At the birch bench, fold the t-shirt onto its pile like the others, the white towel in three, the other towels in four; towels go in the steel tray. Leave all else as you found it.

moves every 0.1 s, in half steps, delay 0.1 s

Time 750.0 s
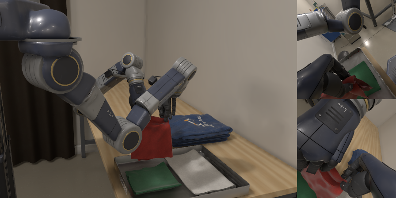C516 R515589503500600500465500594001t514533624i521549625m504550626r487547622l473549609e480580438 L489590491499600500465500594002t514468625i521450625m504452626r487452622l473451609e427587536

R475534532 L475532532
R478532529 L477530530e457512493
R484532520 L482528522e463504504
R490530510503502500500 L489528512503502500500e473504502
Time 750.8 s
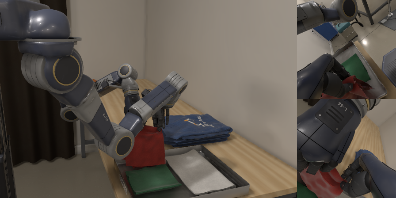C516 R510602509499600502466498594001t514533624i521549625m504550626r487547622l473549609e474584436 L484603498499600502466498594002t514468625i521450625m504452626r487452622l473451609e416591532

R506518476507500501500 L505518477507500501500
R509516470509500503500 L508514469509500503500
R512514461509500503500 L510514463510500504500
R513514457510500504500 L513516457511500503500
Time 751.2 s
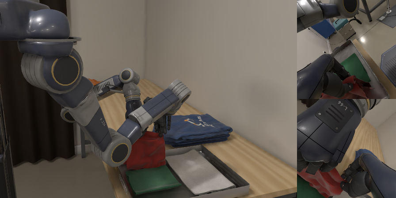C516 R512606504497600508466492594001t514533624i521549625m504550626r487547622l473549609e473588431 L486607492496600508467491594002t514468625i521450625m504452626r487452622l473451609e419591532

R514516456510500504500 L513516454510500501500
R514520453510498504500 L514518453509500503500
R514522453511500503500 L514522453510498504500
R516524454511500503500 L514524453511498503500
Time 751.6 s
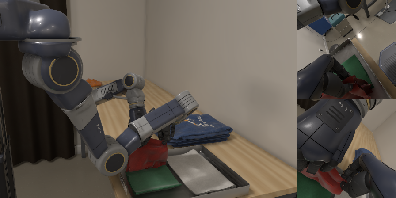C516 R516611494495599516467483593001t514533624i521549625m504550626r487547622l473549609e471591425 L489611483493599516467483593002t514468625i521450625m504452626r487452622l473451609e426590531

R514528456511500505500 L513528454511500503500
R514530456511500505500 L513530454511500503500
R513530457510500504500 L513530457511500503500
R512530459510500501500 L512530459509500503500
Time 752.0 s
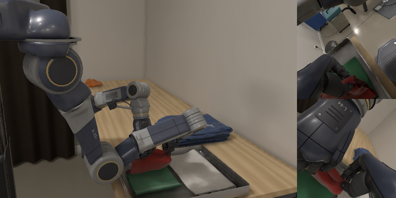C516 R519617485491597524467474591001t514533624i521549625m504550626r487547622l473549609e469593420 L493618474491596525468474591002t514468625i521450625m504452626r487452622l473451609e435588529

R512534461509500503500 L509532462509500503500
R512534464509500503500 L510534463510500501500
R510532466509500503500 L510534466509500503500
R509532467509500503500 L509532467509500503500
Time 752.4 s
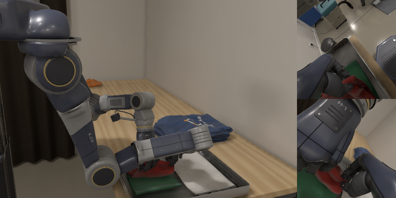C516 R522624477489595531468467589001t514533624i521549625m504550626r487547622l473549609e468594416 L495625466488594531469467589002t514468625i521450625m504452626r487452622l473451609e442586525

R508530471510500504500 L508530471509500503500
R506528476510500504500 L506528476509500503500
R506528479509500503500 L505528477510498501500
R505526480509500503500 L505526477508500500500
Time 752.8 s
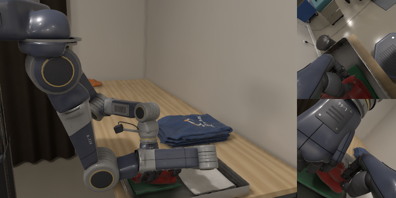C516 R524631472486592538469460586001t514533624i521549625m504550626r487547622l473549609e469595415 L497632461486591538469459586002t514468625i521450625m504452626r487452622l473451609e448585521

R504516487 L502516486504500501500
R501504496
hold
hold
